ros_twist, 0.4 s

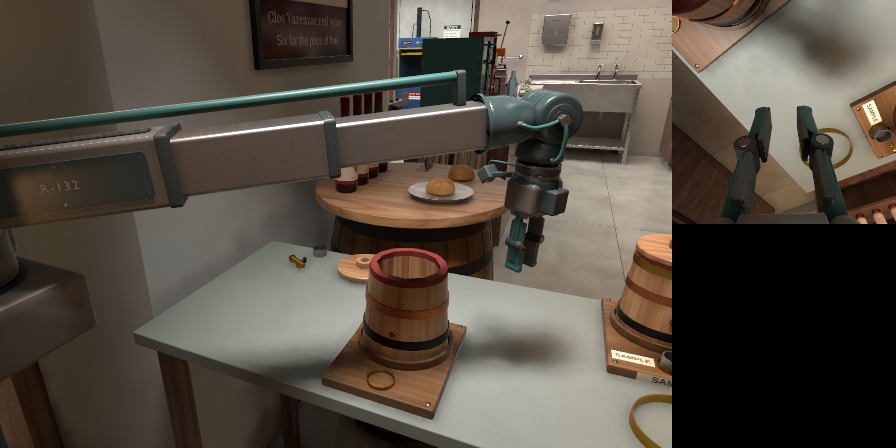R 510 -685 230, 0 4 -100, 86 -52 -2, 24. Base. Camera -225 -718 557, 84 42 -36, 44 -90 -2

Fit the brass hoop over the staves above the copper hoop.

twist: {linear: {x: -0.018, y: -0.203, z: -0.180}, angular: {x: 0.04, y: 0.05, z: -1.34}}
gripper: {position: 0.024}
cmd_vel: {linear: {x: 0.000, y: 0.000}, angular: {z: 0.000}}
